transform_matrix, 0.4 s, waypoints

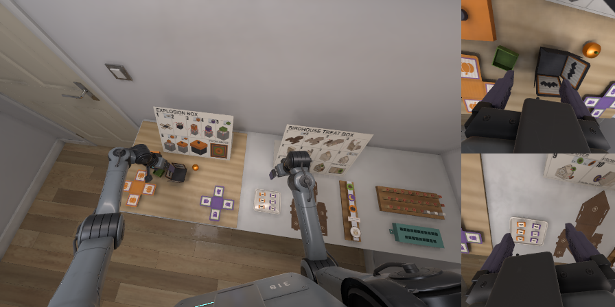R 359 -293 202, 0 0 -100, 0 -100 0, 94. L 532 288 122, -4 -10 -99, -34 -94 11, 84. Base. Camera 215 -11 989, 35 -7 -93, -20 -98 0
right matrix: 1.000 0.000 0.000 0.359 0.000 -1.000 0.000 -0.293 0.000 0.000 -1.000 0.202; gripper: 0.094
left matrix: 0.941 -0.337 -0.038 0.532 -0.340 -0.935 -0.099 0.288 -0.002 0.106 -0.994 0.122; gripper: 0.084
base: 0.000 0.000 0.000

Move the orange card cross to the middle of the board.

left matrix: 0.929 -0.368 0.035 0.469 -0.366 -0.929 -0.062 0.431 0.055 0.045 -0.997 0.123
